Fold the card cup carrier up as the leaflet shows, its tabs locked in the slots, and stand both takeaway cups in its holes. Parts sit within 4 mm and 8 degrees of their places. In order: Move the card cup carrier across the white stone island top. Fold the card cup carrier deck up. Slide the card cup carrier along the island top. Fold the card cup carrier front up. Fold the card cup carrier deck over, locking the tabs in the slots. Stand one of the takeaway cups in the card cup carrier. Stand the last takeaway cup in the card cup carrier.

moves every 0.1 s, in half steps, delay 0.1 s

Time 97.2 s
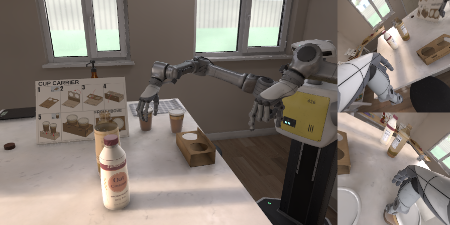C520 R473609538500600500442500418065t512511634i525593635m506593635r489592631e543565627 L571579439500600500595500530053t511497634i516402636m507453580r489456571e672551404

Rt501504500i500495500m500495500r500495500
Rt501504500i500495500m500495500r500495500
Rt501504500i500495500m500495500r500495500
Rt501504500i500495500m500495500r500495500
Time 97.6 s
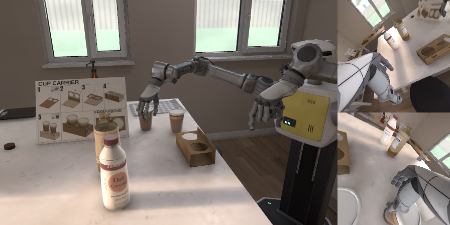C520 R473609538500600500442500418054t513516634i525586635m506587635r489585631e543565627 L571579439500600500595500530053t511497634i516402636m507453580r489456571e672551404

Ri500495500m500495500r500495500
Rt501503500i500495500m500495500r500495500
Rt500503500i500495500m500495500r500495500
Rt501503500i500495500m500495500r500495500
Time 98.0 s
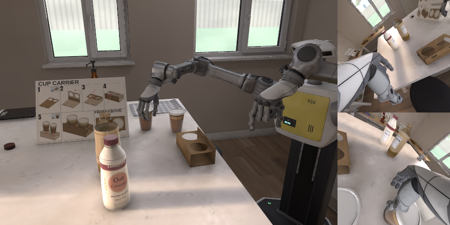C520 R473609538500600500442500418044t514520634i525580635m506580635r489579631e543565627 L571579439500600500595500530053t511497634i516402636m507453580r489456571e672551404

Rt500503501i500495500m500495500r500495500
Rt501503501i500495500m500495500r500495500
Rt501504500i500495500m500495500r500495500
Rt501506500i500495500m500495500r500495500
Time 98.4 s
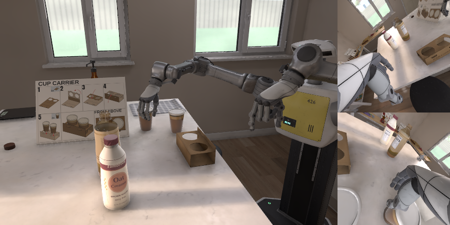C520 R473609538500600500442500418035t514523634i525574636m506574635r489573631e543565627 L571579439500600500595500530053t511497634i516402636m507453580r489456571e672551404

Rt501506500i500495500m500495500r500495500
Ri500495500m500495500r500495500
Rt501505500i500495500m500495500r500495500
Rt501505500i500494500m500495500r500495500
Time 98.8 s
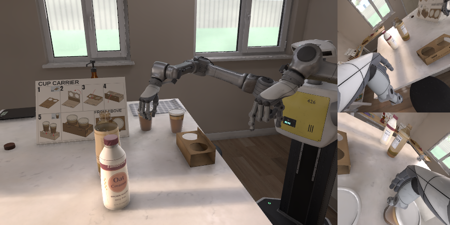C520 R473609538500600500442500418022t515530634i525568636m506568635r489567631e543565627 L571579439500600500595500530053t511497634i516402636m507453580r489456571e672551404

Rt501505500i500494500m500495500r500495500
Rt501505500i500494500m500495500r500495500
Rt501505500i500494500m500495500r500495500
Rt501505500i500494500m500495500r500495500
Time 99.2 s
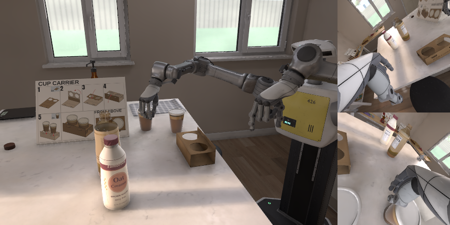C520 R473609538500600500442500418010t516535634i525561636m506562636r489561631e543565627 L571579439500600500595500530053t511497634i516402636m507453580r489456571e672551404

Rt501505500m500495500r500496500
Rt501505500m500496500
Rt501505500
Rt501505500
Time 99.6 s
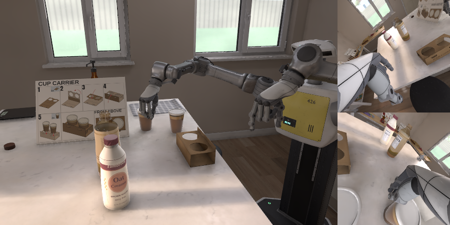C520 R473609538500600500442500418000t517541634i525555636m506556636r489556632e543565627 L571579439500600500595500530053t511497634i516402636m507453580r489456571e672551404

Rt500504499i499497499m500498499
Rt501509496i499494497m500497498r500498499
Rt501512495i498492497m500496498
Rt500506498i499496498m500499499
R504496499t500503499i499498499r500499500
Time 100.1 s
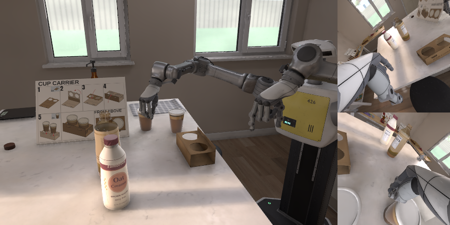C520 R473609538500600500442500418000t518545634i525555635m506554635r489555631e543565627 L571579439500600500595500530053t511497634i516402636m507453580r489456571e672551404

R504494495
R503488488t500499500i500501500m500503501r500502501
R504474482t497482503i503519504m501521505r500515504
R503456485500498500500t493457502i503542503m501543504r500540504
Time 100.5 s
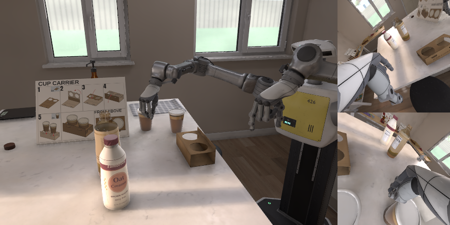C520 R473609537500600500442500418000t518544634i525556635m506554635r489555631e543565626 L571579439500600500595500530053t511497634i516402636m507453580r489456571e672551404

R499436498500492500500t492451499i501548500m500553499r500552500
R490428520500484500500t494461496i499538496r500540497
R480432549500472500500i497520496m499520496 L503498500
R470440569501462502500r500508497
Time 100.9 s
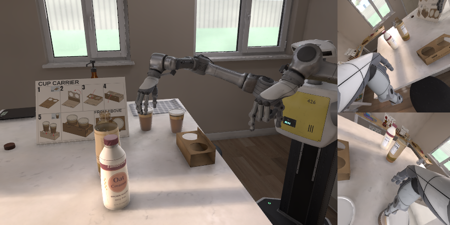C520 R472597537500600500447500415092t510497635i527604637m507607637r489605634e542562623 L571579439500600500595500530053t511497634i516402636m507453580r489456571e672551404

R464444578501458502500m500502500
R470452572500460500500
R480466553502470499500
R489478534502482499500
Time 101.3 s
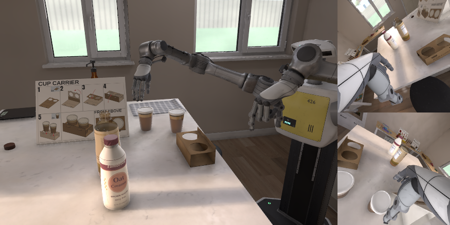C520 R465586552500600499474499404104t509489633i525611635m506613635r489613631e541561619 L571579439500600500595500530053t511497634i516402636m507453580r489456571e672551404

R495488514
R502496503503498500500
R504498499
hold
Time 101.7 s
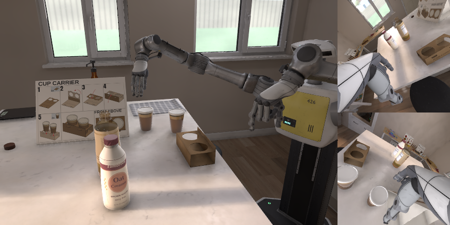C520 R463583557500600500482500402104t509489633i525611635m506613635r489613631e540560615 L571579439500600500595500530053t511497634i516402636m507453580r489456571e672551404

R504502499
R508510497
R514522495e503506513
R520540490e506512524
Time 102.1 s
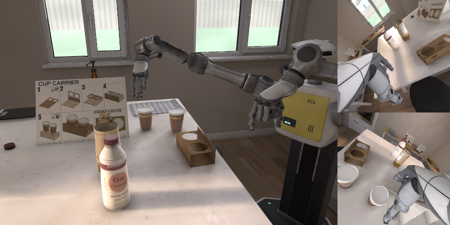C520 R463584556500600500482500402104t509489633i525611635m506613635r489613631e540561616 L571579439500600500595500530053t511497634i516402636m507453580r489456571e672551404

R523552487e506518528
R522560486
R517560489
R512556493
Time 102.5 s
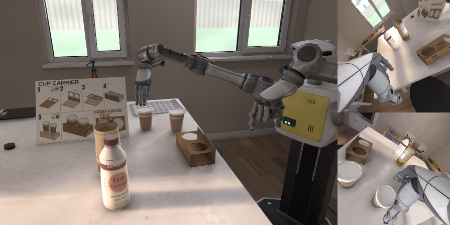C520 R467595554500600501482501402104t509489633i525611635m506613635r489613631e541564622 L571579439500600500595500530053t511497634i516402636m507453580r489456571e672551404

R509550498t501506501i500499500m500497500r500497500
R506540501t501507501i500497500m500495500r500495500
R503530500r500495500
R503518498m500496500r500496500
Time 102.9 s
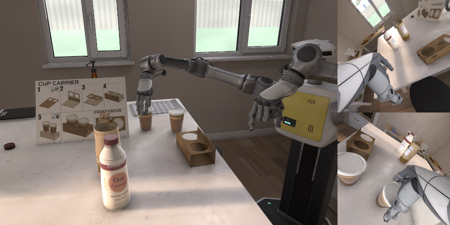C520 R468606553500600500482500402098t509494634i525607637m506610635r489610631e542568626 L571579439500600500595500530053t511497634i516402636m507453580r489456571e672551404

R503512500t500503501i500504499m501500500r500497500
Rt500508501i500502499m500499500
Rt500509501i500501500
Rt500509501i500497501m500498500r500499500
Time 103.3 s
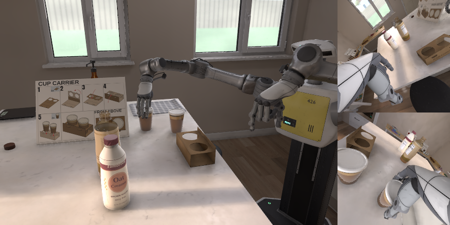C520 R468609553500600500482500402093t510499635i525608636m507608635r489606631e542569626 L571579439500600500595500530053t511497634i516402636m507453580r489456571e672551404

Rt500509500i500496501m500496500r500498500
Rt499495499i500504499m500498500r500497500
Rt500496498i500506498m500496500r500494500
Rt500497499m500495500r500494500
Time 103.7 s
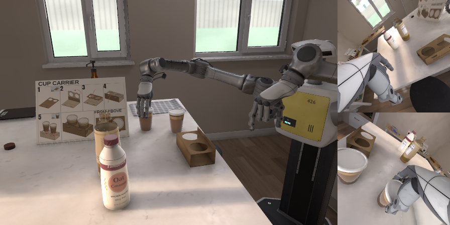C520 R468609553500600500482500402081t512508635i525606637m507604635r489604631e542569626 L571579439500600500595500530053t511497634i516402636m507453580r489456571e672551404

Rr500494500
Rt501504500m500495500r500494500
Rt501504500m500495500r500494500
Rm500501500r500495500
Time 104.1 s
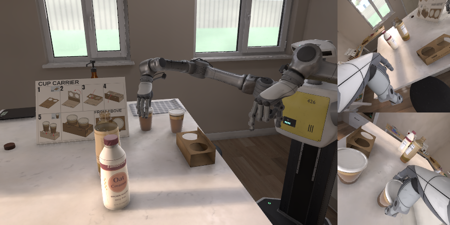C520 R468609553500600500482500402083t511505634i525609636m507600635r489597631e542569626 L571579439500600500595500530053t511497634i516402636m507453580r489456571e672551404

Rt501504500m500502500r499500500
Rt501504500m500502500
Rr500501500
Rt501504500
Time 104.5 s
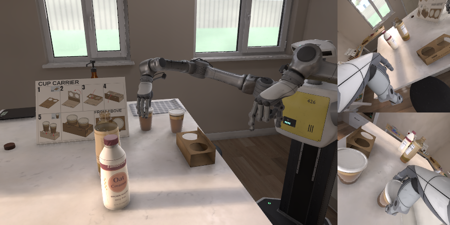C520 R468609553500600500482500402079t512510634i525609636m507600635r488596631e542569626 L571579439500600500595500530053t511497634i516402636m507453580r489456571e672551404

hold
Ri500501500m500499500r500505500
Rt500509500i500497501m500497500
Rt501515499i500494502m500494500
Rt500516499i500493502
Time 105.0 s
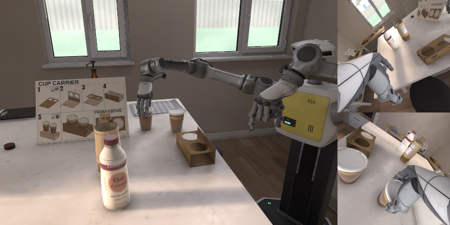C520 R468609553500600500482500402075t512513634i525608636m507600635r489600631e542569626 L571579439500600500595500530053t511497634i516402636m507453580r489456571e672551404

Rt500515498i500494501m500492499r500498500
Rt500515498r500497500
Rt500515498
Rt500516498r500500501
Rt500517498i499496501m500494500r500502500
Rt500517498
R503492500t500517498r500498500
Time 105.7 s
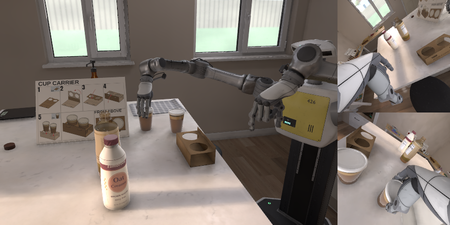C520 R468609553500600500482500402073t512513634i525605637m506599635r489599632e542569626 L571579439500600500595500530053t511497634i516402636m507453580r489456571e672551404

R504486499t500516498r500498500
R504464499t500516499 L502498499
R504438499t500516499r500501500
R504414499t500516499r500502500e499470476
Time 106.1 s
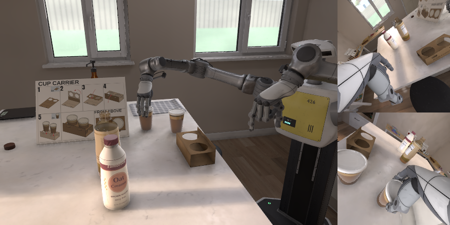C520 R468607553500600500482500402073t513514634i525606637m506600635r489598631e542568626 L571579439500600500595500530053t511497634i516402636m507453580r489456571e672551404

R505402496t500516498e498466468
R515406486498506501500t500516498m500492500r500499500e499466476
R524422472500512500500t500515498
R539448452500520500500t500515498
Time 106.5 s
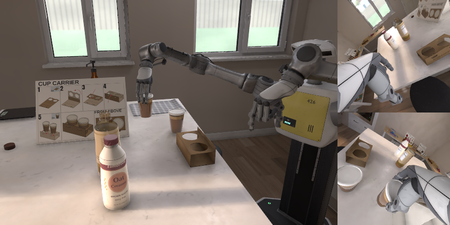C520 R469589552500600500480500402073t513514634i525606637m506600635r489599631e542561622 L571579439500600500595500530053t511497634i516402636m507453580r489456571e672551404

R555470430501528502500t500515498r500501500
R563484421501534502500t500516498
R568486417498536501500t500515498
R568490415497536500500t500515498r500499500e501482484
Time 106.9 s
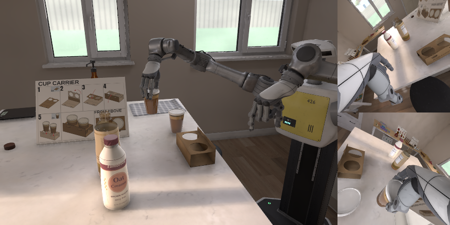C520 R478582539500600501462501408073t513514634i525606637m507600636r489599631e544558623 L571579439500600500595500530053t511497634i516402636m507453580r489456571e672551404

R566490416498534501500t500515498
R565488417500534500500t500515498
R566488416500536500500t500515498r500501500
R568490415498536501500t499515498 L503500500
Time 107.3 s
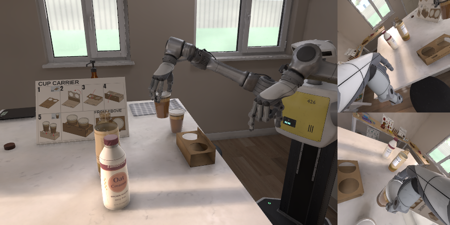C520 R491580521500600500439500421073t513514634i525606637m507600636r489598631e543554618 L571579439500600500595500530053t511497634i516402636m507453580r489456571e672551404

R566490416498536501500t499515498
R565490417499536498500t499515498r500499500e490474419
R565488417500536500500t499516498e496470410
R566488416500534500500t499516498i499496501e500470402 Le500496500
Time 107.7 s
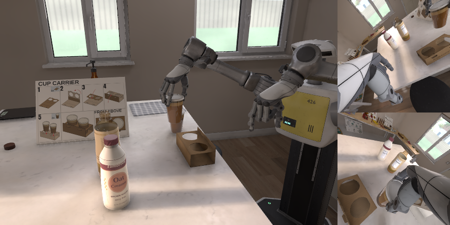C520 R504579503500600500420500440073t513514634i525606637m507600636r489599631e541549604 L571579439500600500595500530053t511497634i516402636m507453580r489456571e672551404

R566488416500534500500t499515498r500501500e504472398
R563488421500534500500t499515498e511474393
R561490425500534503500t499515498e516478394
R547492440500526503500t499515498i500496501r500499500e517482414
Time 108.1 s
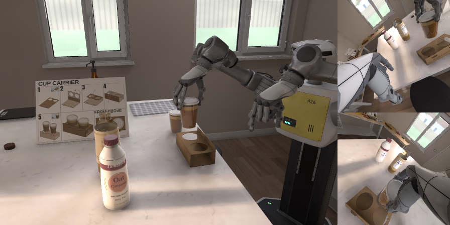C520 R518577485501600500407501463073t513514634i524606637m507600636r489599631e542543584 L571580439500600500595500530053t511497634i516402636m507453580r489456571e672550404

R533494461500516500500t499515498e515488441
R518494484500508500500t499515498
R506496498t499515498r500501500
Rt499515498
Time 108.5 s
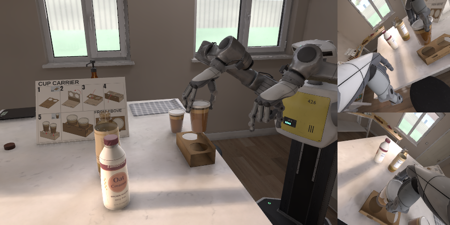C520 R525576475500600500403500477073t513514634i525606637m507600636r489598631e545539571 L571580439500600500595500530053t511497634i516402636m507453580r489456571e672550404

Rt499515498
Rt499515498r500499500
Rt499515498
Rt499515498
R501496504t498515498r500501500 L501496504
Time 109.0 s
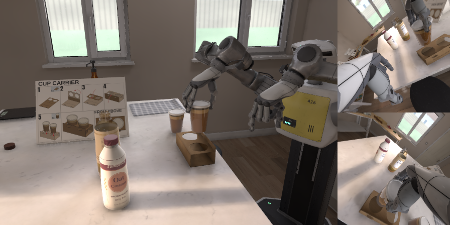C520 R525576475500600500403500476073t513514634i525606637m507600636r489598631e545539571 L571580439500600500595500530053t511497634i516402636m507453580r489456571e672550404

Rt498515498
Rt498515498
Rt498515498r500499500
Rt498515498
R502500503t498515498
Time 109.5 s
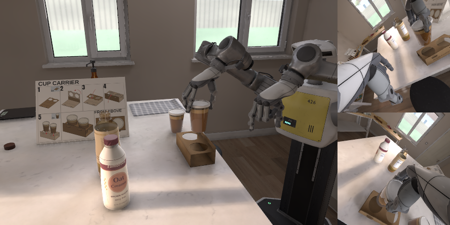C520 R525576475500600500403500476073t513514634i525606637m507600636r489599631e545540571 L571579439500600500595500530053t511497634i516402636m507453580r489456571e672550405

R502506503t498515498r500501500
R502518503t498515498
R504534502t498515498i500497501
R505548504t498515498r500499500
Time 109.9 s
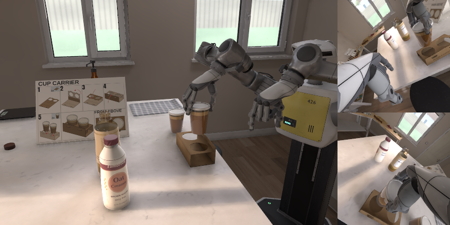C520 R525580475500600500403500477073t513514634i525606637m507600636r489599631e544541571 L571579439500600500595500530053t511497634i516402636m507453580r489456571e672550405

R504554502t498515498
R502558503t498515498
R502556503t498515498r500501500
R502552503t498515498e489524496
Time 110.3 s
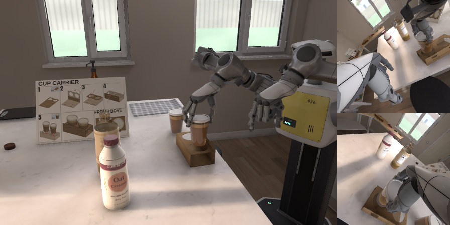C520 R525592475500600500403500476073t513514634i525606637m507600636r489598631e541546572 L571579439500600500595500530053t511497634i516402636m507453580r489456571e672550405

R501550502t498515498e491522495
R501544502t498515498m501493499r500499500e491522495
R502538503t498515498e491524495
R502530503t498515498e494518495
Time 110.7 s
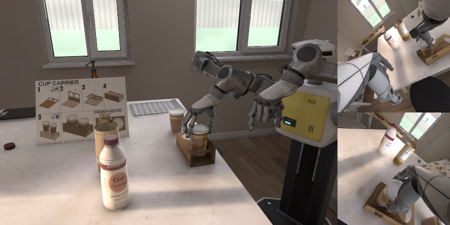C520 R525603475500600500403500476073t513514634i525606637m507600636r489599631e539551572 L571579439500600500595500530053t511497634i516402636m507453580r489456571e672550404

R501522502t498515498r500501500
R503514500t498515498
R504508502t498515498
R502506503t499509499i500498500m500495499r500499500
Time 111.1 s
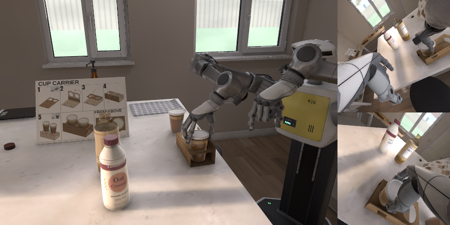C520 R525608475500600500403500476073t513514634i525606637m508600636r489599631e538554571 L571579439500600500595500530053t511497634i516402636m507453580r489456571e672550404

Rt500502500i500499500m500499500r500499500
R500504503t500499500i499500500m500501500r500499500
Ri499500500r500501500
Rt500501500m500502500r500502500
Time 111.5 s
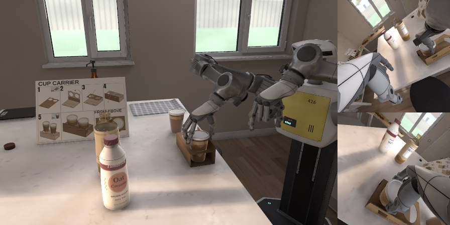C520 R525609475499600500403499476075t512512634i526606637m508600635r489598631e538554571 L571579439500600500595500530053t511497634i516402636m507453580r489456571e672550404

Rt500500501m500502500r500503500
Rt500497500m500505500r500505500
Rt498489500i500503499m500508500r500508500
Rt497483499i500505498m499507500
Ri500507498m499503500
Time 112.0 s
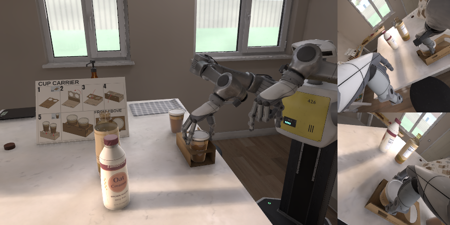C520 R525609475500600500403500476082t512508634i525606637m508605635r489604631e538554571 L571579439500600500595500530053t511497634i516402636m507453580r489456571e672550404

Rt499493500i499508498m499499500
Rt500499500i499508497
R501496502i500502499
R501490502
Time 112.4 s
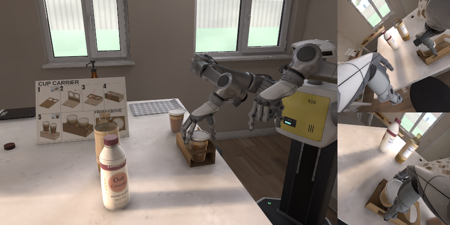C520 R525610476500600500403500476100t509494634i524612635m507608635r489608631e537554571 L571579439500600500595500530053t511497634i516402636m507453580r489456571e672550404

R501484502i501501500
R501474502
R504460502i500503499
R502444503
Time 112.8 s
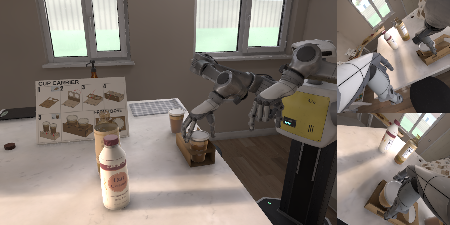C520 R525607475500600500403500476098t509495634i525611635m506607635r489608631e538553571 L571579439500600500595500530053t511497634i516402636m507453580r489456571e672550404

R502428503
R500424513500502500500t499495499m500505500r500505500e516464505
R496432531500506500500e513466520
R489448554500512500500e507476538
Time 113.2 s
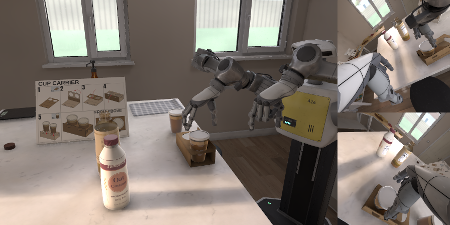C520 R525593476500600500403500477099t509494634i525610636m506608636r489609631e541547573 L571579439500600500595500530053t511497634i516402636m507453580r489456571e672550404

R481470580500516500500e500488558
R479488597500518500500e498498572
R478492603500520500500e500500578
R478492603502520499500
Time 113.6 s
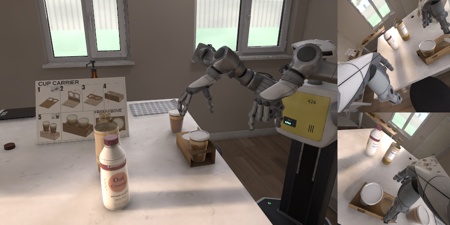C520 R522586491499600499401499487104t509490633i525610636m507612635r488613631e541543585 L571579439500600500595500530053t511497634i516402636m507453580r489456571e672550404

R478494603502520499500
R478494603502520499500
R478494606502520499500
R478494603502520499500
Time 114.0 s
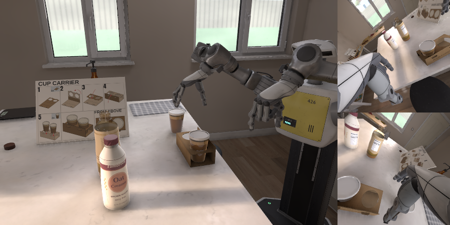C520 R517585513500600499400500502104t509490633i525610636m507612635r488613631e543544603 L571579439500600500595500530053t511497634i516402636m507453580r489456571e672550404

R480494602503520500500e519506571
R479494600503520500500e524506570
R481494596502520499500e523510566
R484494583500516500500e520510552
